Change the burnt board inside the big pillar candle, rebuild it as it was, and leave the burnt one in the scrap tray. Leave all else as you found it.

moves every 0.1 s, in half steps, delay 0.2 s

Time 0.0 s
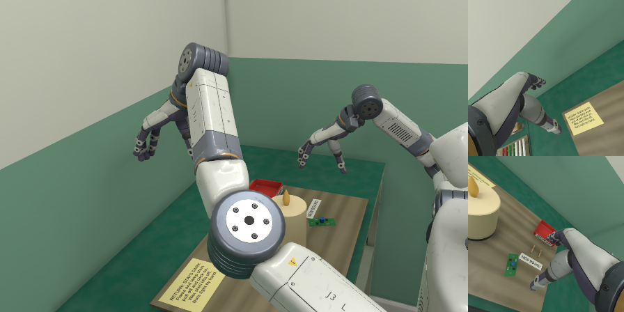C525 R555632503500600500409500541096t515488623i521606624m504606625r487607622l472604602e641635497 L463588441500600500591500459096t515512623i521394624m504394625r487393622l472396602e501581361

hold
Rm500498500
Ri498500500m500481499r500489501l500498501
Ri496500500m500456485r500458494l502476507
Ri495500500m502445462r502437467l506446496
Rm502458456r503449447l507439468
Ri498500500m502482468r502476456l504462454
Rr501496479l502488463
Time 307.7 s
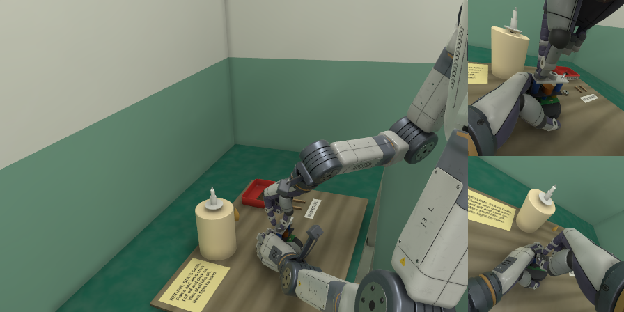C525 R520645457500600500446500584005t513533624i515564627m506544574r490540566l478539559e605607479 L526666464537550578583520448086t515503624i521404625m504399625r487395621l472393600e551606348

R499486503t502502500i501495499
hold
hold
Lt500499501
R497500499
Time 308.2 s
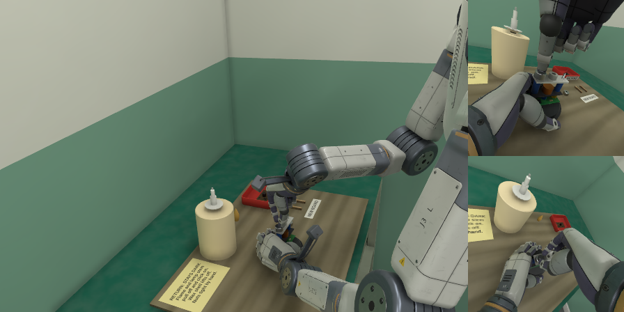C525 R521643457500600500464500593001t515535624i516559626m506544574r490540566l478539559e601608473 L526666464537550578583520448086t516504624i521404625m505400625r487395621l472393600e551606348

hold
hold
R500500500500468500500
R500500500500422500500
R501500502500388500500e545482623
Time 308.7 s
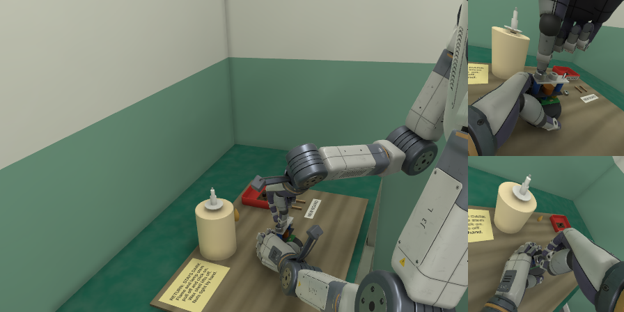C525 R520643457500600500459500591001t515535624i516559626m506544574r490540566l478539559e602608474 L526666464537550578583520448088t516505625i521404625m505400625r487395621l472393600e551606348

R501500502498378501500
R501500502498376501500e528450637
R500500500498376501500
R502500499500376500500
R502500499499376498500
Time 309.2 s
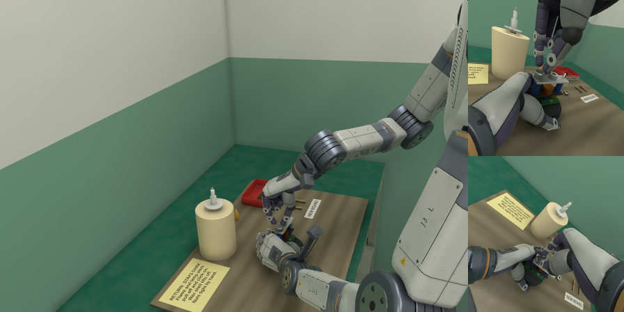C525 R520643457500600501401500516001t515535624i516559626m506544574r490540566l478539559e610599505 L526666464537550578583520448088t516505625i521404625m504400625r487395621l472393600e551606348

R500500500497384499500
R498498504497396499500
R498500504497404499500
R497498502497406499500e431428526
R498500501497408499500
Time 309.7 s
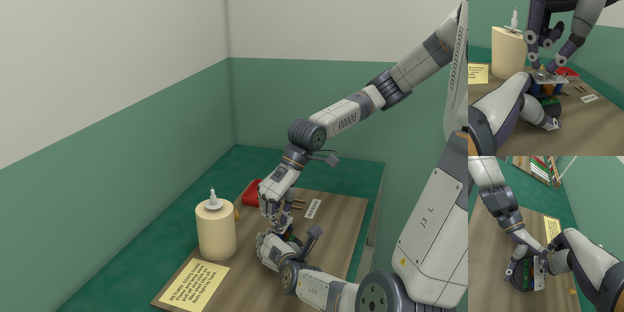C525 R520643457500600501429501430001t515535624i516559626m506544574r490540566l478539559e600580523 L526666464537550578583520448088t516505625i521404625m504400625r487395621l472393600e551606348

R497498499498406501500
R499500498497396499500
R497498499499388498500
R497498499500382500500
R499500498500380500500
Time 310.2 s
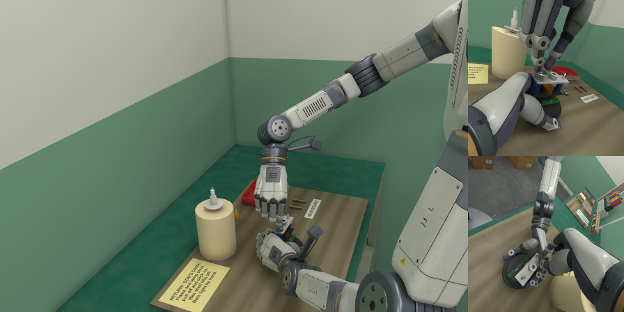C525 R520643457500600500504500400001t515535624i516559626m506544574r490540566l478539559e583573519 L526666464537550578583520448088t516505625i521404625m504400625r487395621l472393600e551606348

R499500498500378500500e409476419
R500500500502376499500
R498500501502376499500
R500504500502390499500
R498512501503432501500
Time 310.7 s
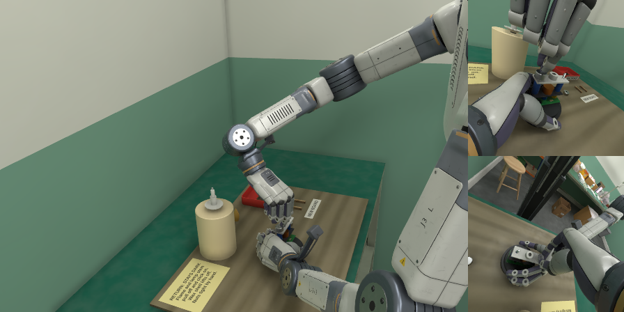C525 R520643456500600499588499452001t515535624i516559626m506544574r490540566l478539559e563568500 L526666464537550578583520448088t516505625i521404625m505400625r487395621l472393600e551606348

R499518503503486501500
R499514503502550499500e517510522
R499514503502596499500e542518556
R498514504500620500500e563524578 Lt499498500
R498512504501626502500e581528588
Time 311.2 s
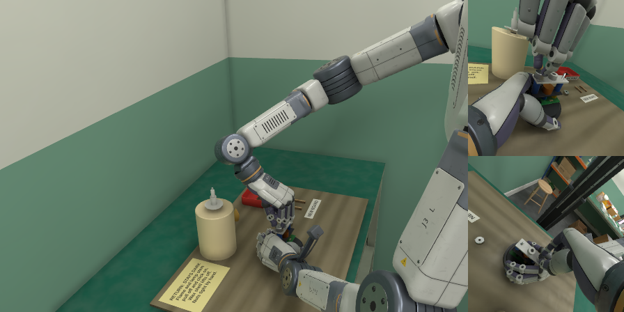C525 R520644456501600499588499452000t515535624i516558625m506544574r490540566l478539559e563568498 L526666464537550578583520448087t516505625i521404625m504400625r487395621l472393600e551606348

R499512506501626502500e590526587
R501512504500626500500t499500500e596524581
R501512504500624500500i499503501e595518572
R501512504500620500500e587512560
R499512503500608500500e581522540
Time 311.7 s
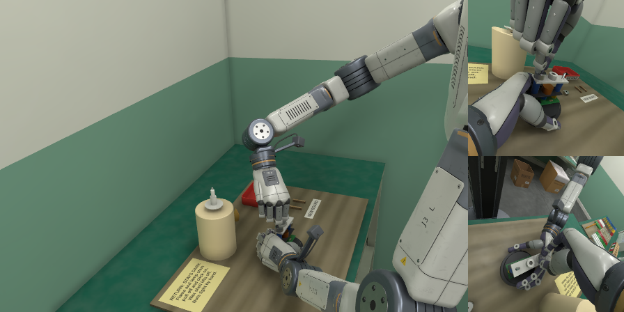C525 R520644456500600500504500400000t515535624i516557625m506544574r490540566l478539559e583573518 L526666464537550578583520448087t515504624i521404625m504400625r487395621l472393600e551606348

R499512503500598500500i499504501e574530521
R501512502500592500500i499505501e567538507
R501512502500592500500e562544493
R501512502500592500500i498506502
R501512502500600500500t501500500i498507502
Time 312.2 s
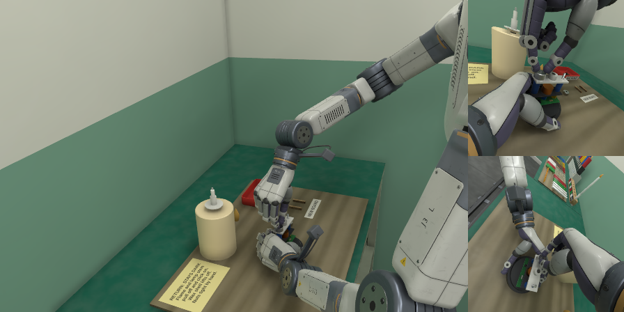C525 R520644456500600500429500430000t514535624i516556624m506544574r490540566l478539559e599579523 L526666464537550578583520448087t515504624i521404625m504400625r487395621l472393600e551606348

R500510500500612500500
R501512502501622502500
R498512501501628502500t502500500i498508502
R498508501500628500500e501572370
R498506501500626500500i499501500e479556366
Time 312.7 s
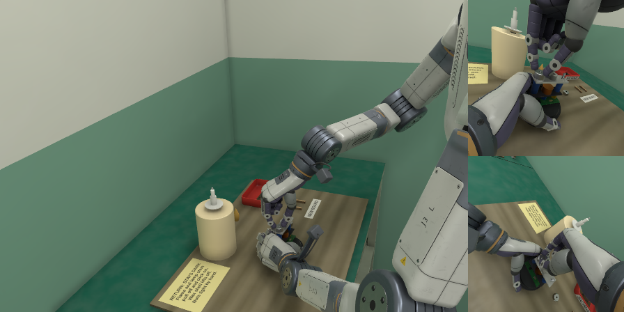C525 R520645456500600500401500514005t513533624i515563627m506544574r490540566l478539559e610599505 L526666464537550578583520448087t515504624i521404625m504400625r487395621l472393600e551606348

R496504501503626501500i500497499
R497504499503626501500t504503500i501495499e455524362
R497498499503596501500
R498488501501552502500t505504500i501496499
R497486502t505504500
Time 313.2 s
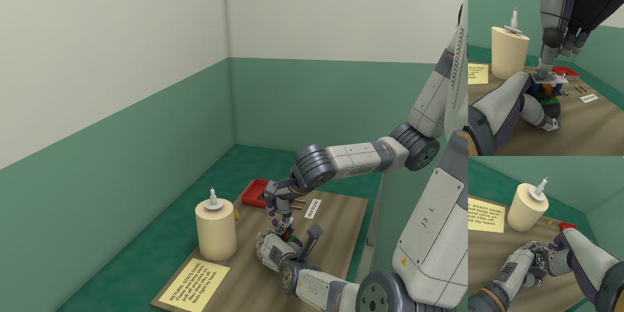C525 R520645456501600500458501591005t513533625i515562626m506544574r490540566l478539559e603608474 L526665464537550578583520448087t515504624i521404625m504400625r487395621l472393600e551606348

R499490503501504502500i500496499 Lt500499500
Rt499500500i500499500
R500498500t498498500
Ri500501500
R498500501500490500500
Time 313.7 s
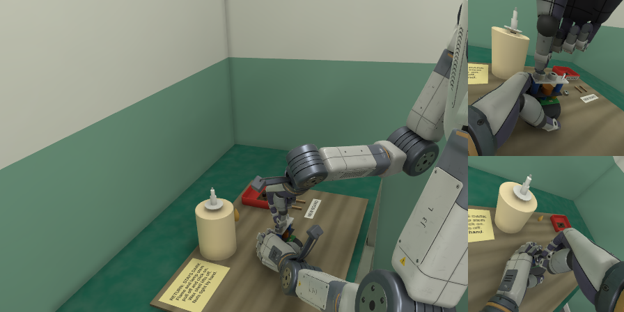C525 R520643456500600500464500593000t517536625i516558625m506544574r490540566l478539559e602608472 L526666464537550578583520448087t516504624i521404625m504401625r487395621l472393600e551606348

R498500501500450500500t499500500
R498500501500408500500t499500500e537492600
R501500502500382500500
R501500502500378500500e537462636
R501502502498376501500
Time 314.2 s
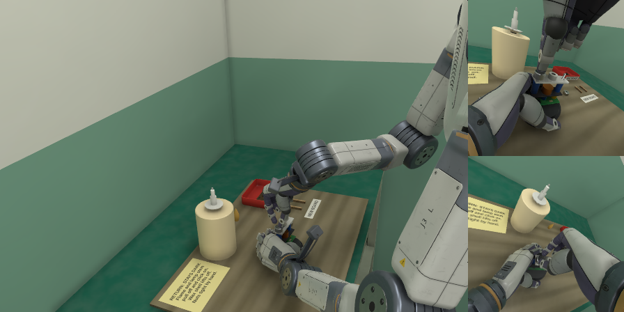C525 R520643456500600501424500565001t515535625i516558625m506544574r490540566l478539559e607606487 L526666464537550578583520448087t516504624i521404625m505401625r487395621l472393600e551606348

R500500500498376501500
R500500500497374499500
R500498500497378499500e464408605
R499500503497390499500
R499500503498400501500
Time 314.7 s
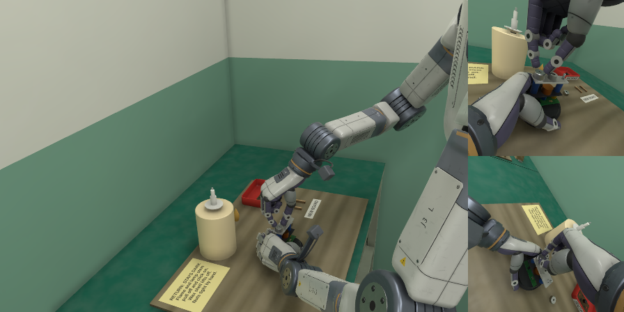C525 R520643456501600501406501466001t515535625i516558625m506544574r490540566l478539559e607590516 L526666464537550578583520448086t516504624i521404625m505401625r487396621l472393600e551606348

R498500501498406501500
R497498502497406499500
R497498502497406499500
R496498501497398499500
R497500499499392498500
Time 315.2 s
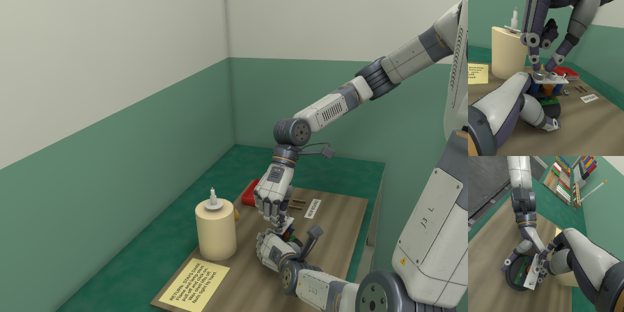C525 R520643457500600501460501408001t515535625i516558625m506544574r490540566l478539559e592575523 L526666464537550578583520448086t516504624i521404625m505401625r487396621l472393600e551606348

R499498498500386500500e411484444
R499500498500382500500
R497500499500378500500
R499500498500378500500
R498506501502408499500
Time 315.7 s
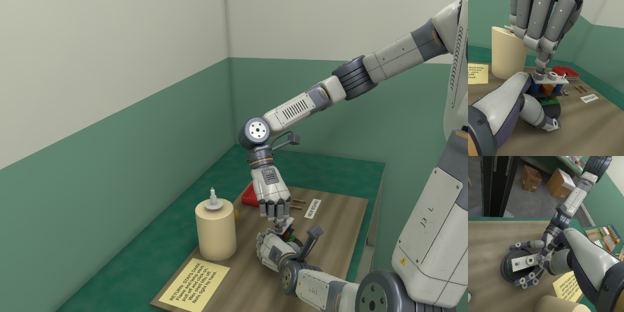C525 R520643456500600499552500415001t515535625i516558625m506544574r490540566l478539559e572571510 L526666464537550578583520448086t516504624i521404625m505401625r487396621l472393600e551606348

R499516503
R501518502502520499500e507506507
R502514503502576499500e546514551
R501514504500612500500e577522577
R499512506500624500500i499502501e591524581
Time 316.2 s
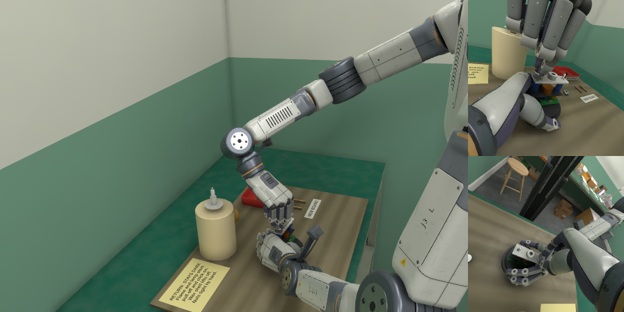C525 R520644456500600499568499426000t515535625i516557625m506544574r490540566l478539559e568570505 L526666464537550578583520448086t516504624i521404625m505401625r487395621l472393600e551606348

R499512506501624502500i499503501 Lr500501500
R499512506503622501500
R501514504500614500500i499503501e588524547
R501514504500606500500e581530528
R501514504500596500500i499504502e569532514
